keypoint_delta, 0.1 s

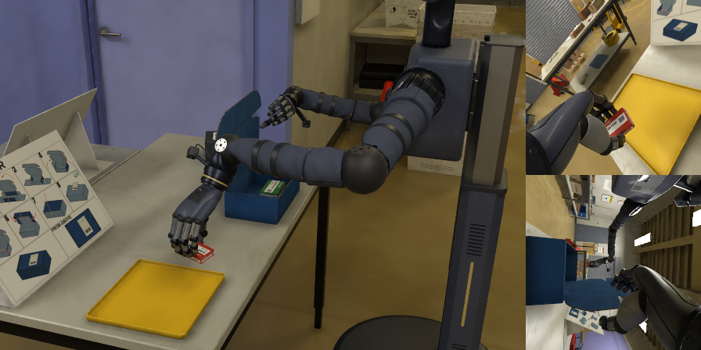R 24 626 1905, -73 34 -60, 44 -44 -78, 60, tips 15 9 124, 21 84 125, 4 84 125, -13 86 122, -28 87 109. L -153 675 1207, 0 100 0, 69 1 73, 39, tips 16 -21 124, 21 -76 125, 4 -75 125, -13 -72 121, -28 -72 109. Base. Camera 1572, 0 39 92, 100 -1 0

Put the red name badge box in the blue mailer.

R500500500498502504502498496t500500500i500500500m500500500r500500500l500499500 L528500546496499486508500515t501480495i500509499m500509498r500502500l500500500
